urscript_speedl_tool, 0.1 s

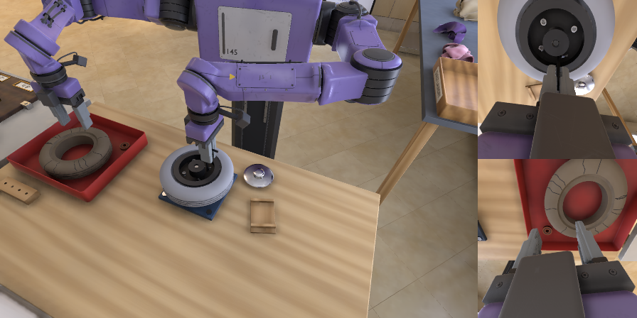R -429 466 563, 0 100 0, -98 0 21, 56. L -69 494 469, 0 100 0, 40 0 92, 8. Base. Camera 637, 1 73 68, 100 -2 0

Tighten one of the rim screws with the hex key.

speedl(in_tool([0.000, 0.000, 0.000, 0.00, 0.00, 0.00]), a=5) # right
rq_move(102) # right
speedl(in_tool([0.000, 0.000, 0.000, 0.00, 0.00, 0.00]), a=5) # left
rq_move(255) # left
set_base([0.000, 0.000, 0.00])
